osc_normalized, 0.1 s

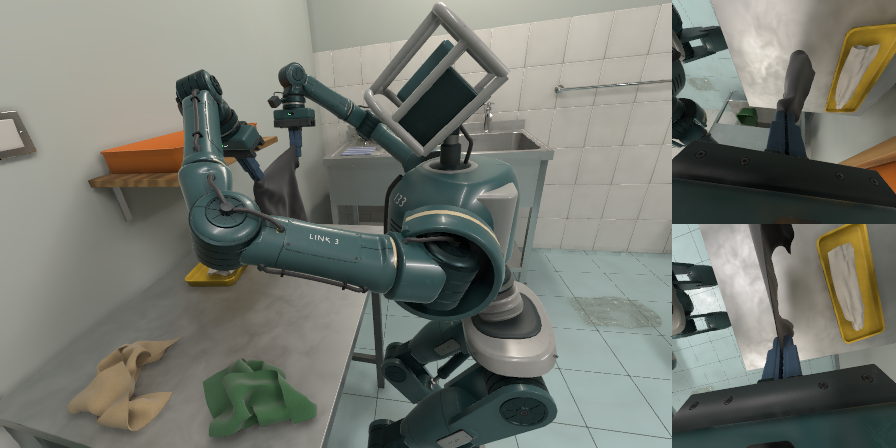R 445 -204 1141, 1 22 -98, 100 0 1, 2. L 448 30 1148, -8 -48 -87, 98 -18 1, 2. Base. Camera 64 645 1330, 29 -86 -42, -96 -27 -10

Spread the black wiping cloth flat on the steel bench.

[0.000, 0.000, 0.000, 0.000, 0.000, 0.000, 1.00, 0.000, 0.000, 0.000, 0.000, 0.000, 0.000, 0.99, 0.000, 0.000, 0.000]
